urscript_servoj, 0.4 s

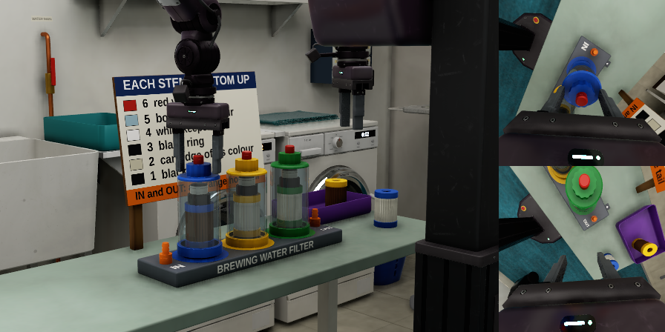R joints 100 65 -115 131 -75 -8 91, 337 -245 1046, 0 0 -100, 89 -46 0, 58. L joints 99 27 -126 108 -58 -2 -76, 412 116 984, 0 1 -100, 90 44 1, 66. Torso joints 891. Base. Camera -693 1011 1218, 72 -67 -16, -68 -73 0
servoj([1.7443, 1.1400, -2.0148, 2.2868, -1.3073, -0.1323, 1.5924]) # right
rq_move(119) # right
servoj([1.7279, 0.4735, -2.1950, 1.8827, -1.0081, -0.0346, -1.3333]) # left
rq_move(103) # left
set_torso([0.891])
set_base([0.000, 0.000, 0.0000])

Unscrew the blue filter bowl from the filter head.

servoj([1.7415, 1.1391, -2.0166, 2.2848, -1.3045, -0.1353, 1.5910]) # right
servoj([1.7182, 0.4829, -2.1858, 1.8789, -1.0102, -0.0334, -1.7048]) # left
set_torso([0.892])
set_base([0.000, 0.000, 0.0002])
